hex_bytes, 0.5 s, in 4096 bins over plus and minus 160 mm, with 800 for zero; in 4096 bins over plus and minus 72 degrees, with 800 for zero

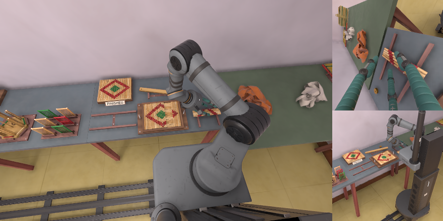R 260 794 455, 73 68 8, -24 37 -90, 58. Base. Head -6 61. Camera 861, 0 87 49, 100 0 0

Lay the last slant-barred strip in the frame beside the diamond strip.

7798428908027F87FC8BD800800800800800
